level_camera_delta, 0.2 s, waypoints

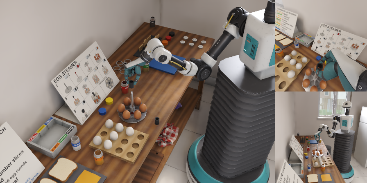R -46 1035 1227, -11 90 -43, -97 0 25, 10, tips 16 28 124, 16 62 125, 7 45 62, -10 43 56, -22 41 51. Base. Camera 1268, -1 67 74, 100 1 0

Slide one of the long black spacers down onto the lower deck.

R500513496500500500490t501512497i502490497m500500500r500500500l501500501 B500500500
